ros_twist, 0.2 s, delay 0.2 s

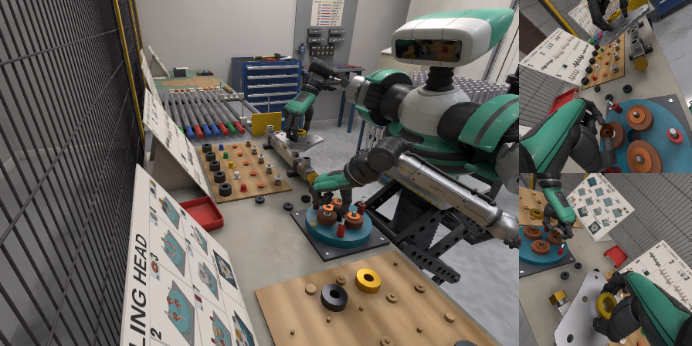R 406 -167 155, 0 1 -100, 90 44 0, 39, tips 16 20 124, 23 73 125, 6 74 125, -10 43 55, -22 42 51. L 455 114 65, 0 0 -100, -50 86 0, 13, tips 18 -27 106, 17 -67 107, 6 -44 66, -10 -42 59, -22 -41 54. Base. Camera 805 591 480, -29 -83 -48, -95 32 1

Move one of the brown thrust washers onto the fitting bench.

right_twist: {linear: {x: 0.000, y: 0.000, z: 0.000}, angular: {x: 0.00, y: 0.00, z: 0.00}}
right_gripper: {position: 0.024}
right_thumb: {thumb_x: 0.000, thumb_y: 0.000, thumb_z: 0.000}
right_index: {index_x: 0.000, index_y: 0.000, index_z: 0.000}
right_middle: {middle_x: 0.000, middle_y: 0.000, middle_z: 0.000}
right_ring: {ring_x: 0.000, ring_y: 0.000, ring_z: 0.000}
right_little: {little_x: 0.000, little_y: 0.000, little_z: 0.000}
left_twist: {linear: {x: 0.153, y: -0.010, z: 0.038}, angular: {x: 0.00, y: 0.00, z: 0.39}}
left_gripper: {position: 0.010}
left_thumb: {thumb_x: 0.000, thumb_y: 0.000, thumb_z: 0.000}
left_index: {index_x: 0.000, index_y: 0.000, index_z: 0.000}
left_middle: {middle_x: 0.000, middle_y: 0.000, middle_z: 0.000}
left_ring: {ring_x: 0.000, ring_y: 0.000, ring_z: 0.000}
left_little: {little_x: 0.000, little_y: 0.000, little_z: 0.000}
cmd_vel: {linear: {x: 0.000, y: 0.000}, angular: {z: 0.00}}
